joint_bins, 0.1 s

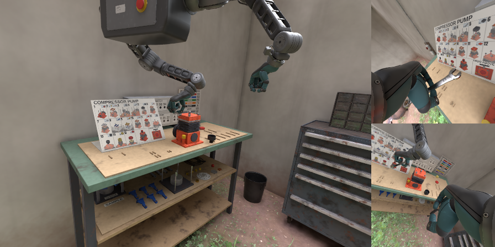R joints 116 -3 133 133 101 80 5, 295 -379 382, 0 1 -100, 65 76 0, 7, tips 17 31 106, 18 62 107, 7 44 74, -10 40 66. L joints 55 10 -101 91 84 -103 -130, 255 27 229, -4 5 -100, 78 -62 -6, 2, tips 18 -34 106, 19 -57 107, 7 -45 62, -10 -43 55. Torso joints 699. Base. Camera -560 -549 425, 83 51 -24, 54 -84 6

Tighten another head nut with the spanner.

128 128 128 128 128 128 128 16 128 128 128 128 128 128 128 128 128 128 128 128 126 133 133 129 131 132 137 0 128 128 128 128 128 128 128 128 128 128 128 128 128 128 128 128
